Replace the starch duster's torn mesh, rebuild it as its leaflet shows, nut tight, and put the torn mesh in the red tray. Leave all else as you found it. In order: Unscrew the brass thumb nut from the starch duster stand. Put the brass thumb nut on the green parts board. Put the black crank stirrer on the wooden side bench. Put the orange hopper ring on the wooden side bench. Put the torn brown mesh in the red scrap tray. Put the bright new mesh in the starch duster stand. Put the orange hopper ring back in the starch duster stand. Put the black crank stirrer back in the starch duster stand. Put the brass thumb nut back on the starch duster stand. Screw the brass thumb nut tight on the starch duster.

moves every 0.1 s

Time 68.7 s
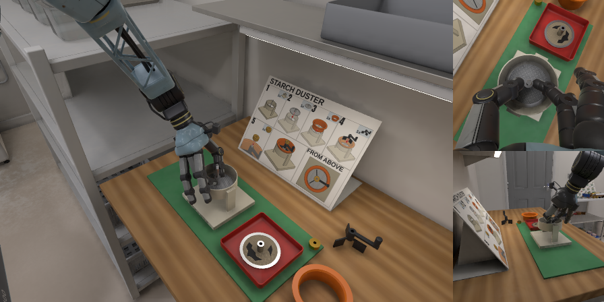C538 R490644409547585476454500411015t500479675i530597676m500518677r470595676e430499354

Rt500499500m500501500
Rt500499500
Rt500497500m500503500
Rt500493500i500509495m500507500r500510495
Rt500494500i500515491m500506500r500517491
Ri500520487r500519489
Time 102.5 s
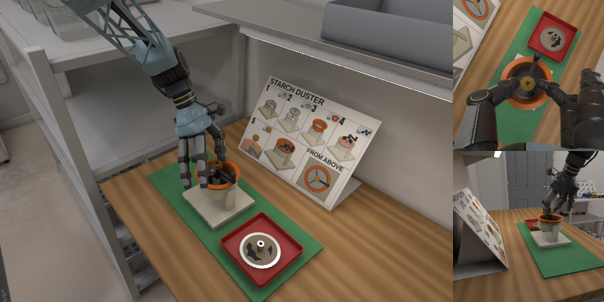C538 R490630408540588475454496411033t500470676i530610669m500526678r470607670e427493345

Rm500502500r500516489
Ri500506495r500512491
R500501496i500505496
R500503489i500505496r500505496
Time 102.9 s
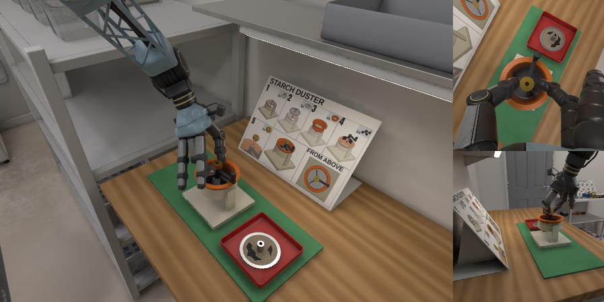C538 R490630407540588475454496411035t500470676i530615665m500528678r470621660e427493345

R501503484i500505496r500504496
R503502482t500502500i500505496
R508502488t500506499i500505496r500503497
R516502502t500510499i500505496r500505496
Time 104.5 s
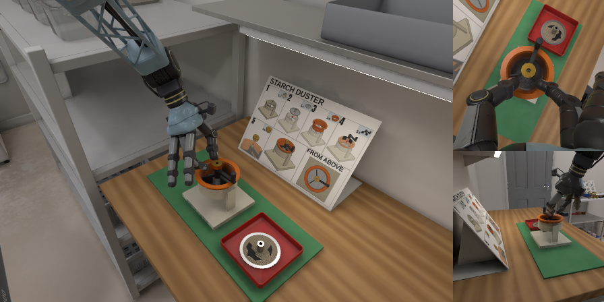C538 R484631410541588475454497411029t500470676i530624657m500522676r470625657e425493348

R501500478m500504501
R510501491
R516501497t500502500m500504501
R520501493t500503500
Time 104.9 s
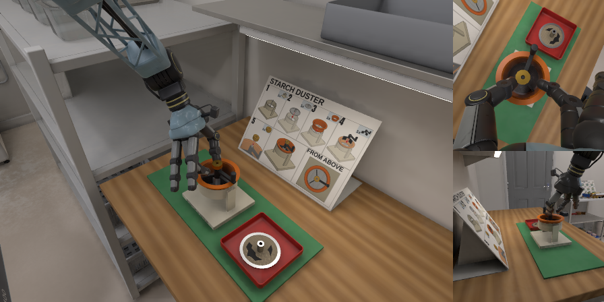C538 R487631407541588476455497411037t500466676i530624657m500527678r470625657e425492345

R516501487
R510501482t500507499
R510501489t500510499
R515501502t500513498
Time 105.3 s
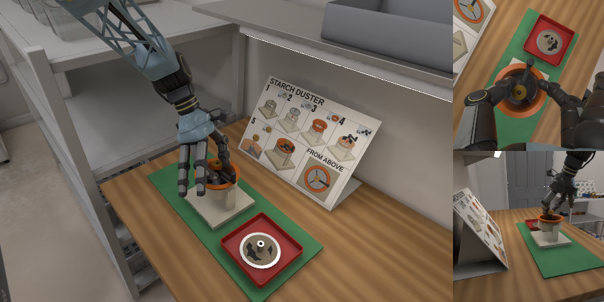C538 R493631403540588476454497411038t500466677i530624657m500527678r470625657e426492343

R516501517t500513498
R510500526t500505499
R499500522t500498500
R490500508
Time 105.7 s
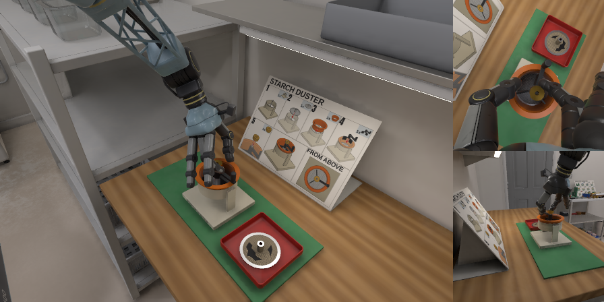C538 R496631411540588475454496412036t500473676i530624657m500532679r470625657e431496347

R485500502
R482499505t500498500m500495499
R485499510m500493499
R490499515m500491498
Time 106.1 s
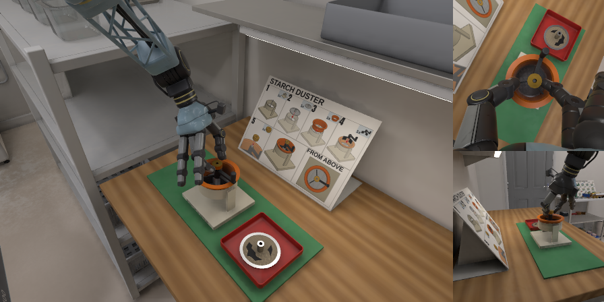C538 R490631413540588475454496411041t500471676i530624657m500534680r470625657e428495348

R490500510m500490498
R484500497m500487497
R484499482m500488497
R490499473m500498499
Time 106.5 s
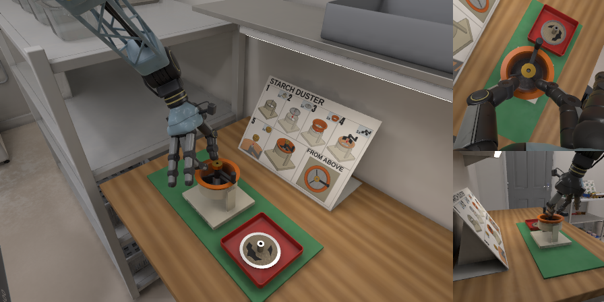C538 R484631410541588475454497411029t500470676i530624657m500522677r470625657e425493348

R501500478m500503501
R510501491m500505501
R516501497m500504501
R520501493
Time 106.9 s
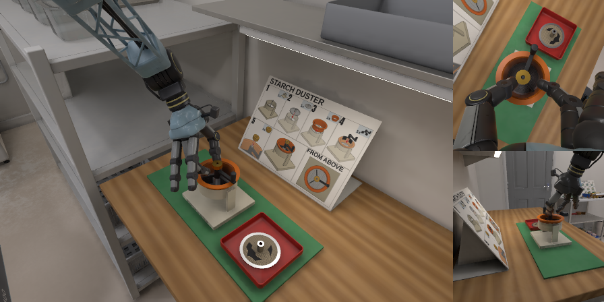C538 R487631407541588476455497411037t500466676i530624657m500527678r470625657e425492345

R516501487t500504500
R510501482500501500500t500507499
R510501488t500510498
R515501502t500512498
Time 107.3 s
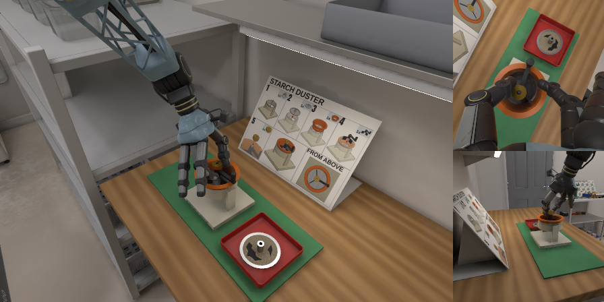C538 R493631403540588476454497411038t500466677i530624657m500527678r470625657e426492343

R516501517t500512497
R510500527t500505499
R499500522t500499500
R490500509t500497501
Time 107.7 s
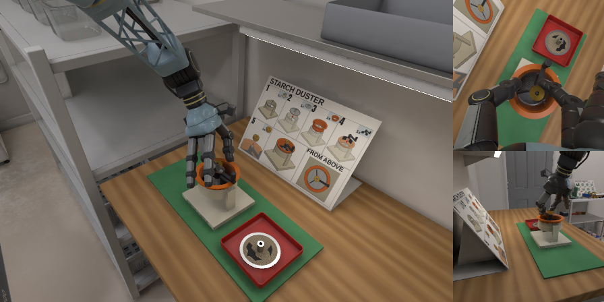C538 R496631411540588475454496411036t500473675i530624657m500532679r470625657e431496347

R485500501t500497501m500497499
R482500504m500494499
R485500510
R490499515t500499500m500492498
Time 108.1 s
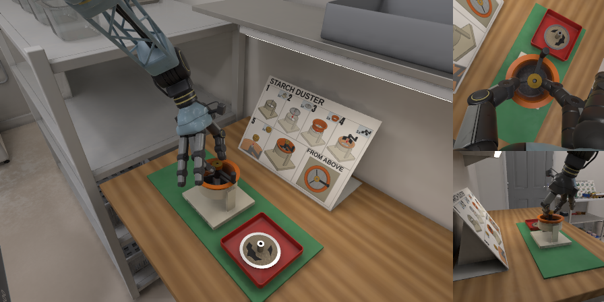C538 R490631413540588476454497411040t500471676i530624657m500534680r470625657e428495348

R490500510m500489498
R484500497m500487497
R483499483m500488497
R490499473m500498499
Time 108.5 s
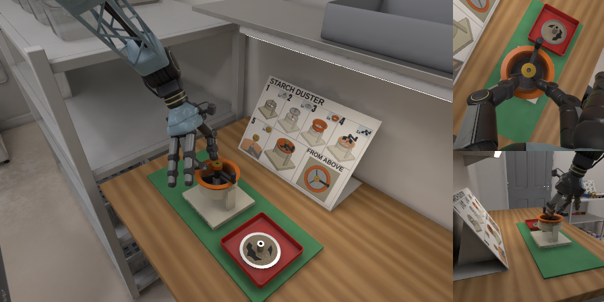C538 R484631410541588476454497411029t500471676i530624657m500522677r470625657e425493348

R501500477m500504501
R510501491
R516501497m500504501
R520501494
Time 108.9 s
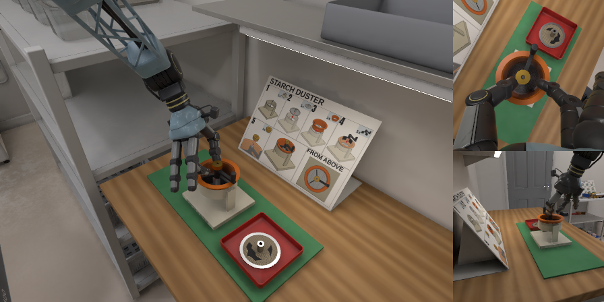C538 R487631407541588477455497411037t500466676i530624657m500527678r470625657e425492345

R517501487t500504499
R511501482t500507499
R510501489t500509498
R514501503t500512498
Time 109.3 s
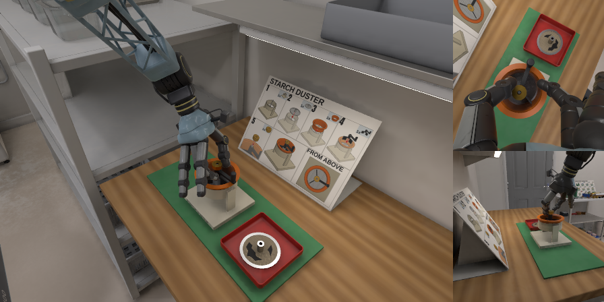C538 R493631403540588476454497411038t500466676i530624657m500527678r470625657e426492343

R515501517t500512498
R510500526t500505499
R500499522t500499500
R490500508t500496500
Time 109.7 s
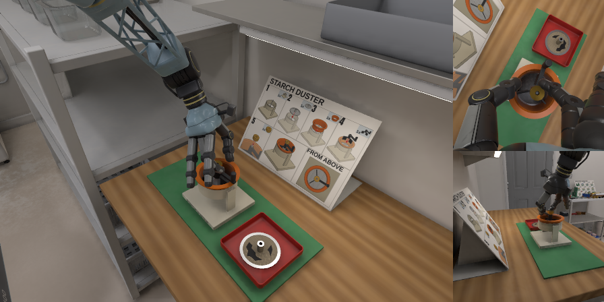C538 R496631411540588475454496411035t500473675i530624657m500532679r470625657e431496347

R484500501t500497501
R482500505t500498501m500495499
R486500507m500494499
Rm500491498
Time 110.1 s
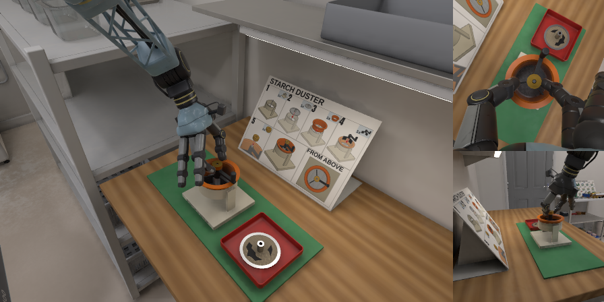C538 R490631412541588476454497411040t500470676i530624657m500533679r470625657e428495348

Rm500490498
R500499501m500489498
Rm500489497
R499500505m500488497
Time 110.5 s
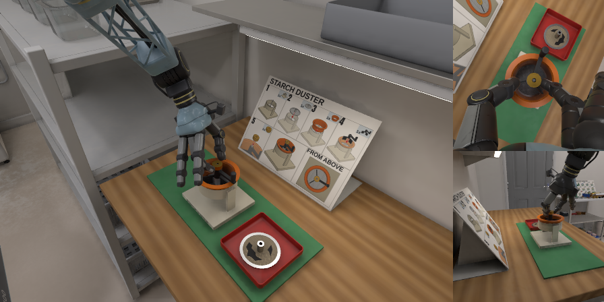C538 R490631412540588476454497411039t500470676i530624657m500532679r470625657e428495348

R498500511m500487497
R492499509m500486496
R484499498m500484496
R484499483m500486496
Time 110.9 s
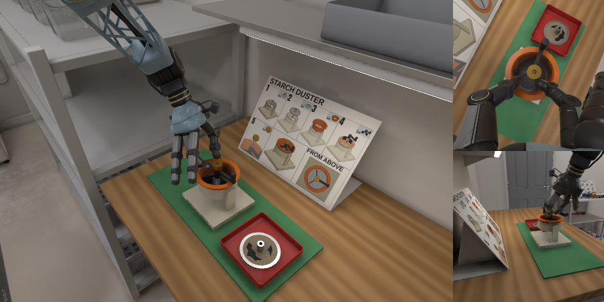C538 R485631413540588476454497411027t500470676i530624657m500520676r470625657e427494349

R490500473m500499500
R501500478m500507502
R510501492m500509503
R516500497t500502499
